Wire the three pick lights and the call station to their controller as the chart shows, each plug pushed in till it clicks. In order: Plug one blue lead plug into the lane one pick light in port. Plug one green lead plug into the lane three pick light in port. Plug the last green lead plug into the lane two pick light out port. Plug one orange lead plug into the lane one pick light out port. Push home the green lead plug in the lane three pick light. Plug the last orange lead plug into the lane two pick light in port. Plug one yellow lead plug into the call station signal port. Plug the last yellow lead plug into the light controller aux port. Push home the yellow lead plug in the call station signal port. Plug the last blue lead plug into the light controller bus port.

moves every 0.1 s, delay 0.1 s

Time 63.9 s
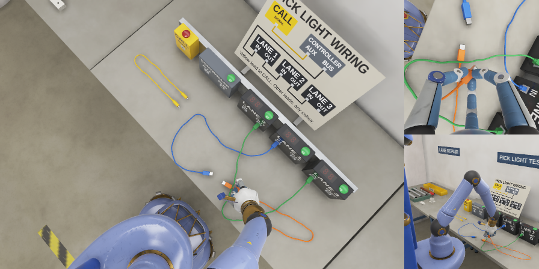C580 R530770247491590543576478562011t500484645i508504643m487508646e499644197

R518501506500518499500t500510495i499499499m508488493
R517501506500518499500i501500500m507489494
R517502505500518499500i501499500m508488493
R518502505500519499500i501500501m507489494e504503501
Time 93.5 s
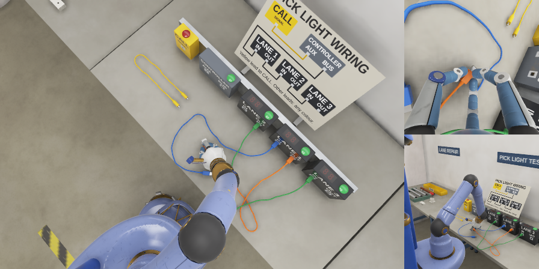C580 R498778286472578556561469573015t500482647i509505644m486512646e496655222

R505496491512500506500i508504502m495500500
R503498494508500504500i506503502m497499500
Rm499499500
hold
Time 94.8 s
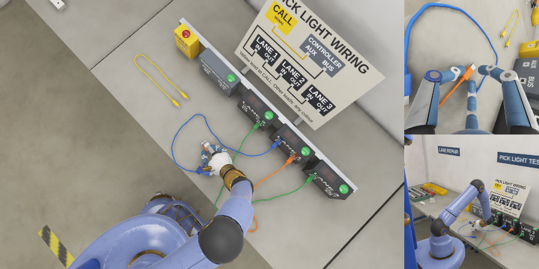C580 R499779284455567559549463579029t500478647i520511646m481512646e506663220

R499505502
R499504501
R500503500t500503500i498499500m502498500
R500503500t500505500i497498500m504497500
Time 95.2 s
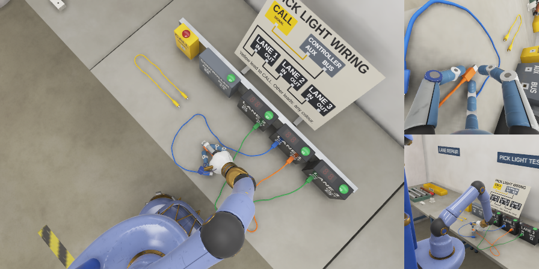C580 R499781284452567557545463581029t500478646i520511646m481512646e507666222

Ri497498500
Rt500504500i496498500m504497500
R500501500t500499500i496498500m501499500
Rm499500500
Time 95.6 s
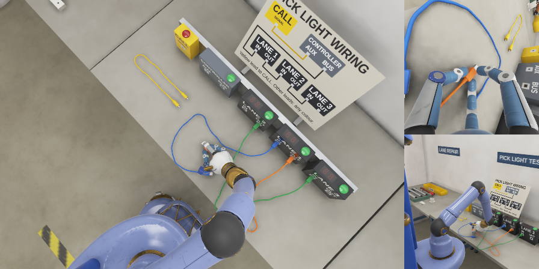C580 R499781284452567557545463581019t500484646i516509646m485510647e507666222

Rt500502499i498499499m503497498
Rt500508497i491494495m511492494
Rt500514494i484490490m519488489
R500499500i487492492m516489490
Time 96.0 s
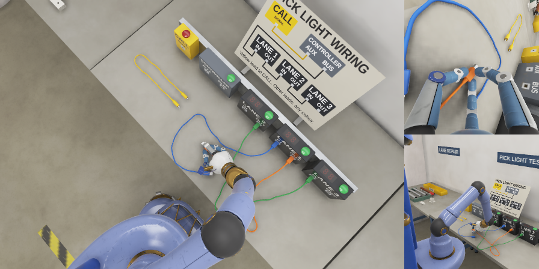C580 R499782284452567557545463581014t500485645i512507645m486509646e507666222

R500494500t500505498i501501501m506491496
R500489501500501500500t500507497i501501501m508490495
R500486501500506500500t500509496i499500500m510488493
R501485502500512500500t500510495i497499498m511487492
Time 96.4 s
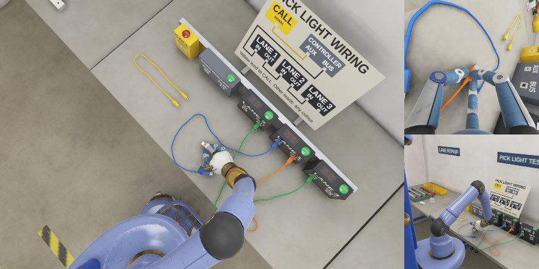C580 R499779285453567557546463581008t500486646i506503642m488510646e506664221

R502484503501516500500
R504484504501518500500m510487492
R506484506500519500500m510486492
R507485507500520500500
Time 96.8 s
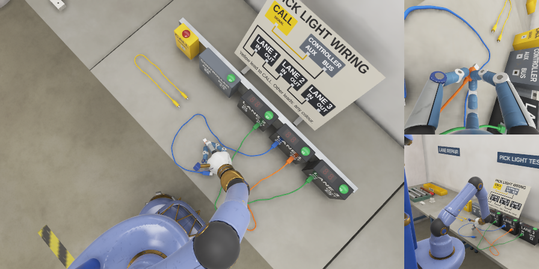C580 R501773286466566567562463569007t500486646i505503641m488510646e503657217

R508486509501519500500
R509488511501519500500t500511494i498499499m511485492
R510491512501519500500t500511495i499499500m510486493
R510493512500520500500t500511494i498499499m511485491
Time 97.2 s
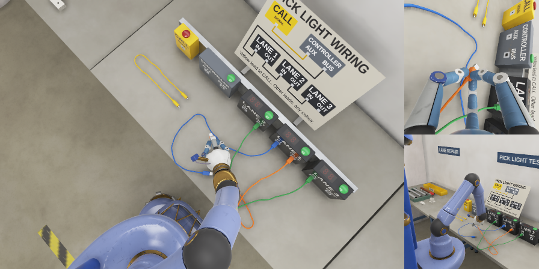C580 R505767290486566574579463548007t500486646i504503641m488510646e498651215

R511495513500520499500t500513493i496498498m513483489
R511495514501519499500t500514492i495497497m514482488
R512498514501519499500t500515492m515482488
R512500514500520499500
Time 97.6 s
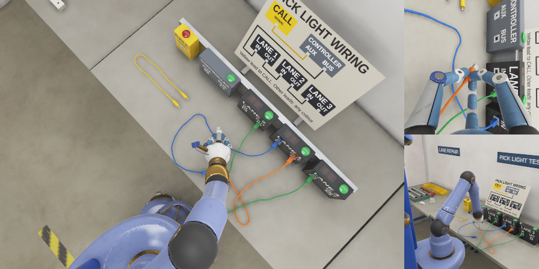C580 R510765296507565575590463524006t500486645i503502640m488509646e490649219

R511502515500520499500i497498498
R511503515501520499500t500514492m514482488
R512505514501520499500
R512506514500520499500i498498499
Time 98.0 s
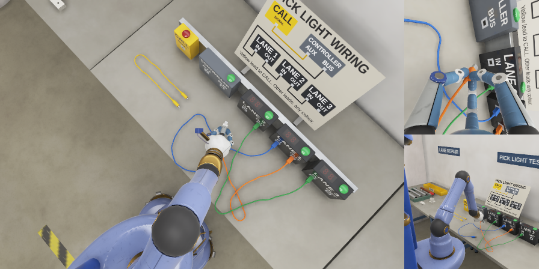C580 R515765302528565571593463497006t500486645i503502640m488509646e481651227

R511506514500520499500
R511506514500519498500t500516492m515481487
R509505512500516498500
R507504509501512499500t500515492m514480487
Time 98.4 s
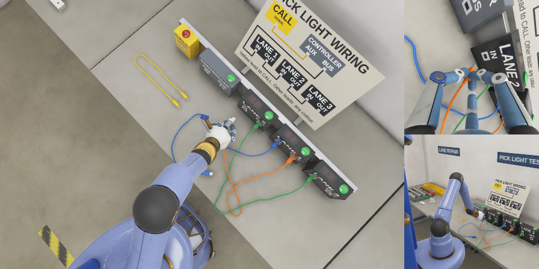C580 R521768307547565560588463471006t500486645i503501640m488509646e470656237

R506502507501508499500i499499499
R505502506500504499500t500512494i503502502m511482490
R503501504t499509495i506503503m508486492
Ri500501500m509487494
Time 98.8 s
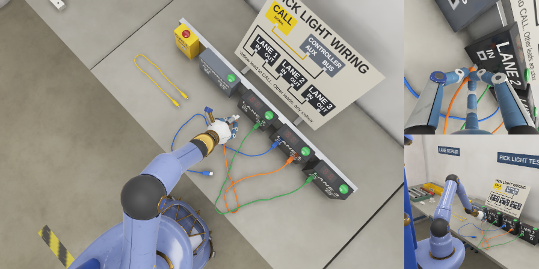C580 R524770310554564554584462460006t500486646i503501640m487509646e464660242

R501500500t500507497i503502501m506492496
Rt500508496i501501500m507491495
hold
hold
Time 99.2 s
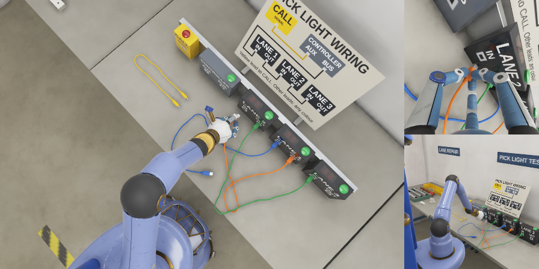C580 R524770311555564554584462460009t500485646i507504642m487509646e463661242

Rm507490495
hold
hold
R501500505501503498500
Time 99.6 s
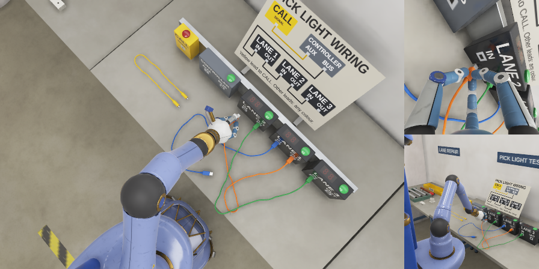C580 R524770311555564554584462460010t500486645i507504642m487509646e463661242

R503501509502504497500e484512510
R503500510502504497500t500509496i499499499m508489494
R505500508502503498500t500508496m507490495
R505499507
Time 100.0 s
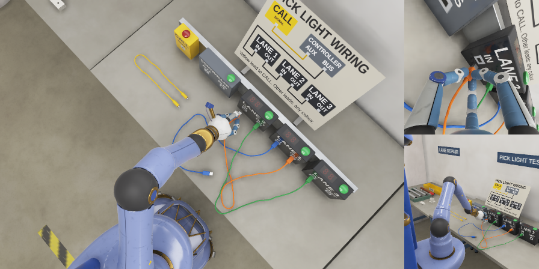C580 R525770314559561552580460456009t500486645i506504642m487509646e459664245

R506500506i500500501
R506500505
R506500504
R505499504
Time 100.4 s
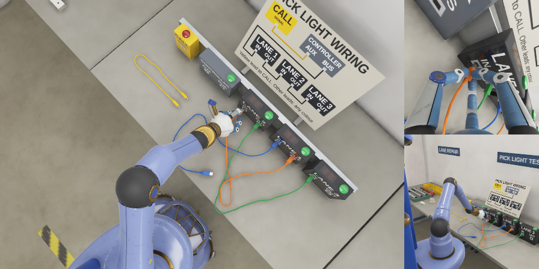C580 R528770316560561552580460455009t500486645i506504642m487509646e459667247

R504499504
R503500503
hold
Rt500509495i498499498m509488493
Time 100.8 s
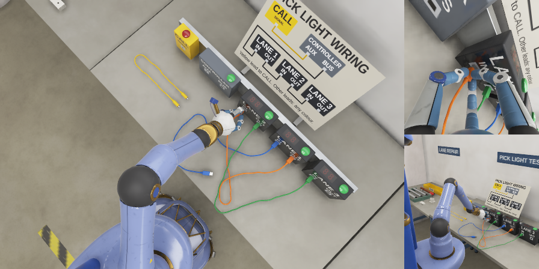C580 R529770318560561552580460455009t500486645i506504642m487509646e460668247

Rt500511495i496498497m511487492
Rt500514493i492496495m515484489
R502499502t500517491i490494493m518482486
R503499503t500519489i490494492m521480483
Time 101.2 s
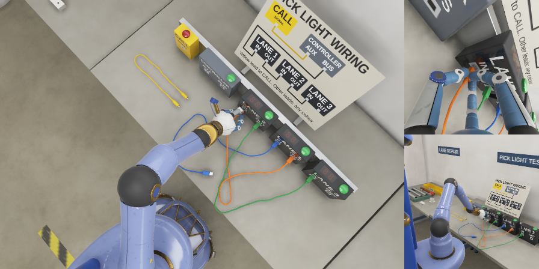C580 R529770318560561552580460455005t500486645i502501639m487509646e460668247

R504500504t500518490i492495494m520481484
R505500505i494496495
R506500505i494497496
R507500506
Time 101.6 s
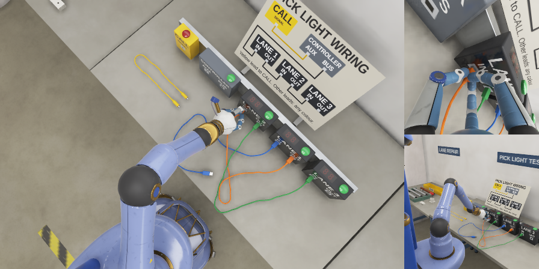C580 R530770318560561552580460455004t500486645i500500638m487508646e460668248

R508500508
R509500508
R507500507i496498497
hold
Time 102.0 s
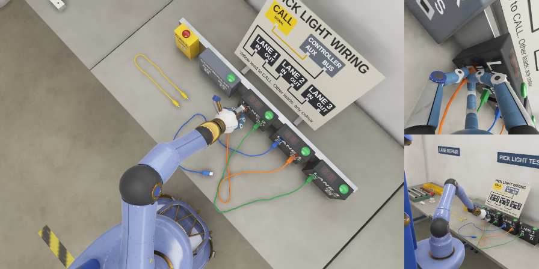C580 R531770320560561552580460455005t500486645i499499637m486507646e460669248

Rt500517491i495497497m524487485
R505500505
hold
R501500501i497498498m522484484
R498500498
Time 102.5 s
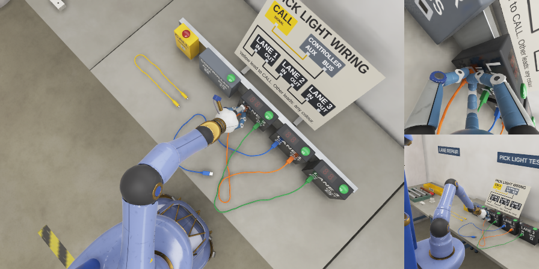C580 R532770320560561552580460455005t500486645i498499636m488509646e461669248

R497500498i498498498m520483485
R498500498t500514493i500499500m516484488
Rt500515492i498498499m517483487
hold
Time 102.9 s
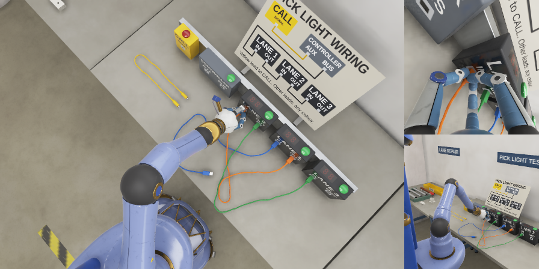C580 R531770320560560552580460455004t500487645i499500637m488510646e461669248

Rm517482487
Rt500514492m516482487
Rt500511494i499499499m512486491
R499499499t500504498i500500499m504495497
Rt500499500i501500500m499500500
R497496497t500499500i501501501m499500500
R494492493t500498500i502501501m499500500
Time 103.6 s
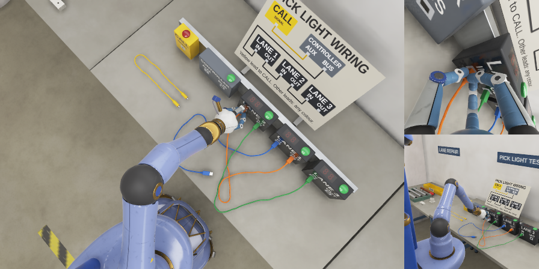C580 R531770319560560552580460455006t500485646i499500637m487511646e461669248

R490485486500501500500t500498500i503502501m498501500
R488480477499502500500t500497500i507504502m497501500
R493477465499507501500t500496501i511506506m497500500
R500477456499512501500t500500501i510505507m499498500
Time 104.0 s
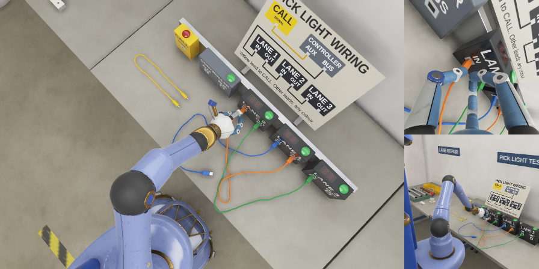C580 R527763312561561551579460453012t500482646i504503639m485512646e457662244

R508479451499514502500t500501501i508504506
R515484450499515502500t500501500i505503503
R519489454499514502500i504502502
R518493462498512501500
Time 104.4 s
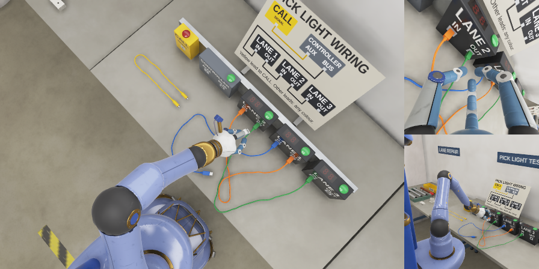C580 R532755291568563538569462439019t500482647i514508645m484510646e452652235

R514495472499509501500i502501501
R510497482499506500500
R506499490
hold
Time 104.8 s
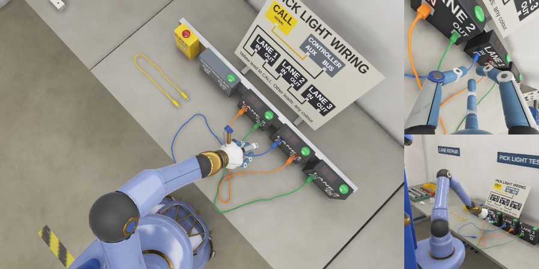C580 R537753280571564530563462432021t500482646i516509647m484510646e452649233

hold
hold
B500501500
B500504500
B499508500
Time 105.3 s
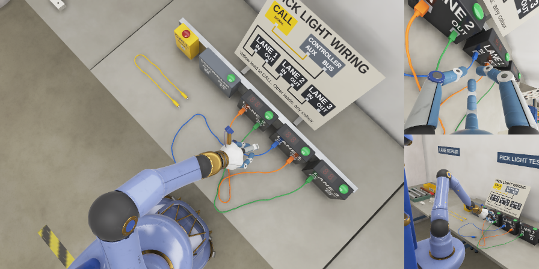C580 R537754280571564529562462432021t500482646i516509647m484510646e451649233

B499511500
B499515500
B499520500
B498524500
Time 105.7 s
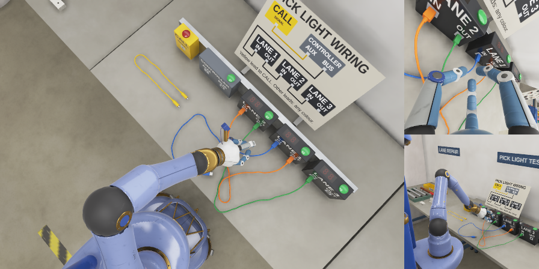C580 R534754283571564529562462432021t500482646i516509647m484510646e448650236

B498527500
B498531500
B498534500
B497538500
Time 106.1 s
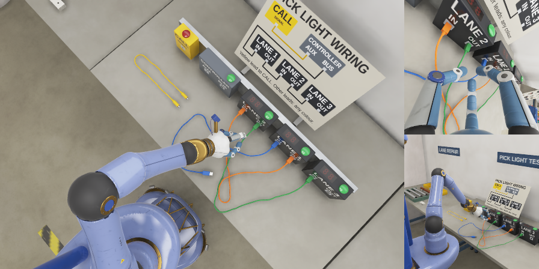C580 R525754291571564529562462432021t500482646i516509647m484510646e439650244

B497539500
B497542500
B497544500
B497547500
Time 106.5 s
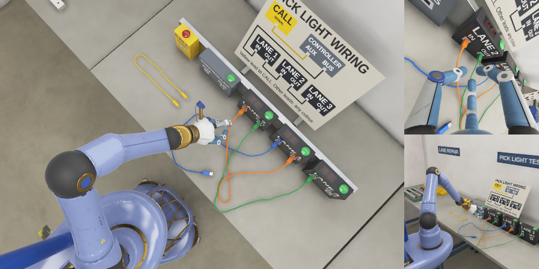C580 R513754302571564529562462432021t500482646i516509647m484510646e427650255

B497549500
B497550500
B496550501
B496550501
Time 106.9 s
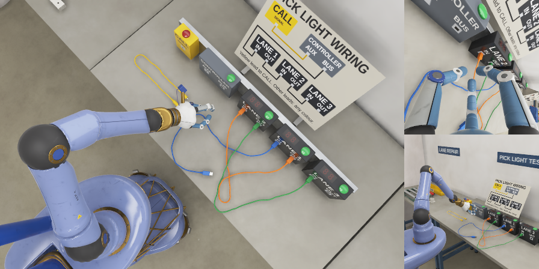C580 R497754316571564529562461432021t500482646i516509647m484510646e411650269

B497550500
B497551500
B496551500
B496550500
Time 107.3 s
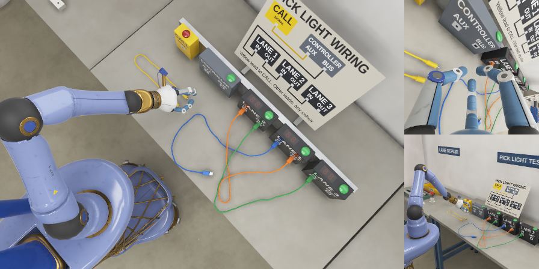C580 R481754331571564529563462432021t500482646i516509647m484510646e395650284

B497549500
B497548500
B497545500
B497543500
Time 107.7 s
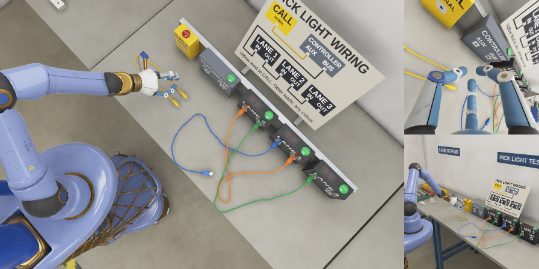C580 R465754346571564529562461432021t500482646i516509647m484510646e379650298

B497541500
B497538500
B498536500
B498533500
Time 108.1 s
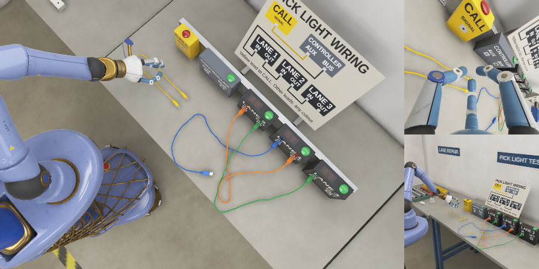C580 R452754357571564529562461432021t500482646i516509647m484510646e366650310

B498529500
B498526500
B498522500
B499518500
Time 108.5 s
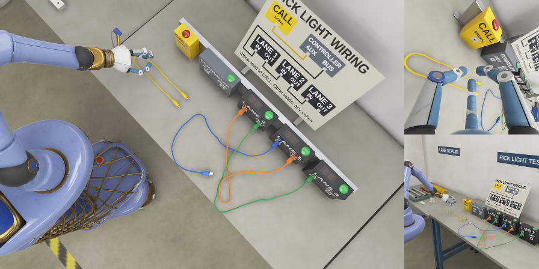C580 R442754366571564529562461432021t500482646i516509647m484510646e356650319

B499514501
B499510500
B500506500
hold
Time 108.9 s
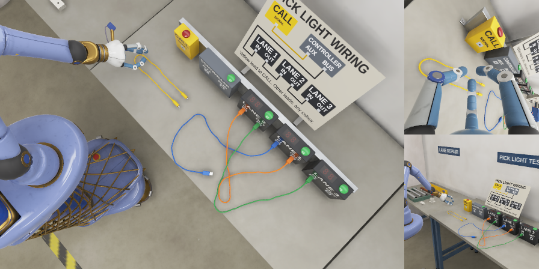C580 R437754370571564529562461432021t500482646i516509647m484510646e352650323

hold
hold
hold
hold
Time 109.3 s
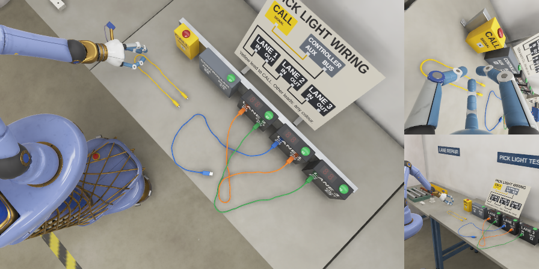C580 R437754371571564529563461432021t500482646i516509647m484510646e351650324

R503499497500503500500
R506498495500507500500
R509497493500510500500
R512496493500512500500e474521517
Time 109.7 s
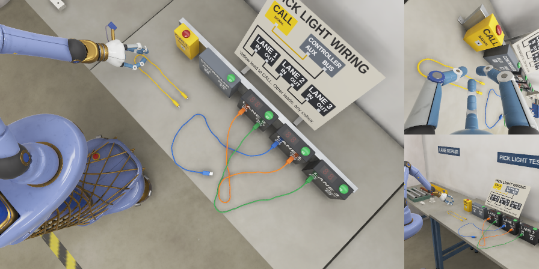C580 R438753369572564526559462429021t500482646i516509647m484510646e349651325

R515497493500514499500e492514512
R517499492500516499500e520500502
R517502488500518500500
R517503487500518500500
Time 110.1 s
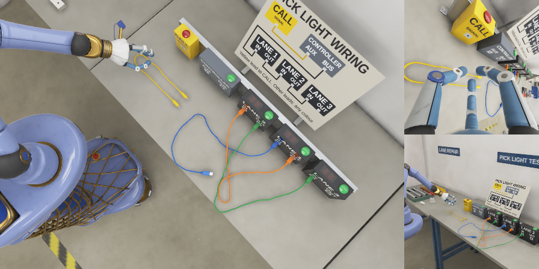C580 R443752367576564513546461420021t500482646i516509647m484510646e347656329

R516505489500518500500
R517507489500518500500
R517509490500518500500
R517510490500518500500
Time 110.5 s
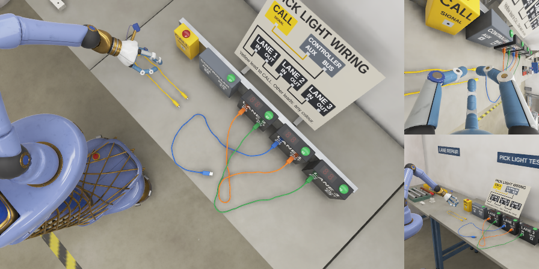C580 R452755360576564490521462410021t500482646i516509647m484510646e359657331

R516512490500518500500
R515513491500518500500
R514514492500518500500
R514514492500517500500
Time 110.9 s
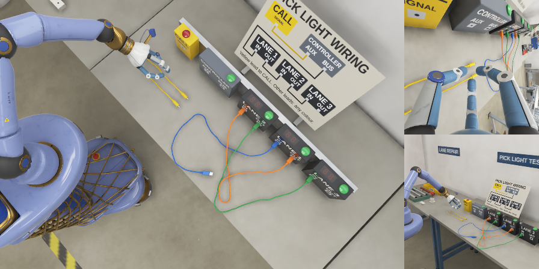C580 R458760356571564470496461408021t500482646i516509647m484510646e369665335

R514515491500518500500
R513516492500518500500
R510515493500515500500e527522500
R507512494501512500500e526516497
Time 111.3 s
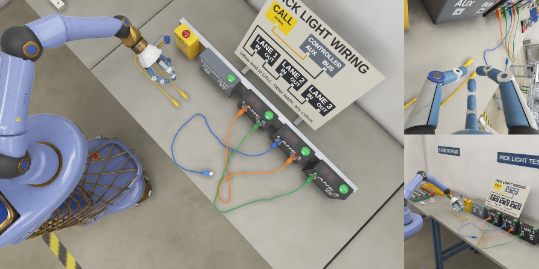C580 R464766352560564452472461412021t500482646i516509647m484510646e379676338

R506508495501507499500e517510497
R504506497500503500500
R502504499500501500500
R501502499
